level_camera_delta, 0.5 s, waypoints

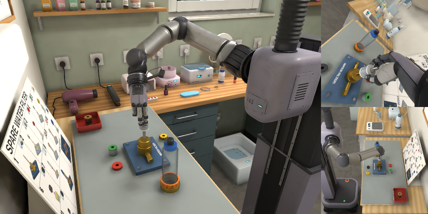R -60 372 651, 1 100 0, 7 0 -100, 24, tips 12 20 104, 20 57 105, 5 56 106, -9 36 47. Base. Camera 533, 0 45 89, 100 1 0

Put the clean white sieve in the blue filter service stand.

R500540500500500500485t502518495i499491498m500492497r500500500 B500500500
